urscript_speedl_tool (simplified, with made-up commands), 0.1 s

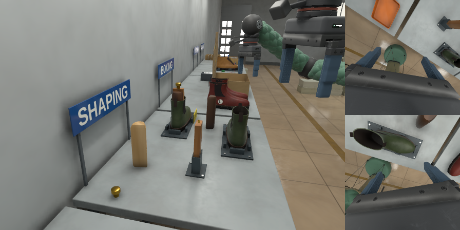R 352 189 1067, 0 100 -7, -27 7 96, 110. L 260 101 449, 0 100 0, -11 0 99, 110. Camera 502, 0 35 94, 100 0 0

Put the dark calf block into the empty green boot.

right: speedl(in_tool([0.023, 0.003, 0.017, 0.03, 0.01, -0.15]), a=5)
right: rq_move(0)
left: speedl(in_tool([0.000, 0.000, 0.000, 0.00, 0.00, 0.00]), a=5)
left: rq_move(0)
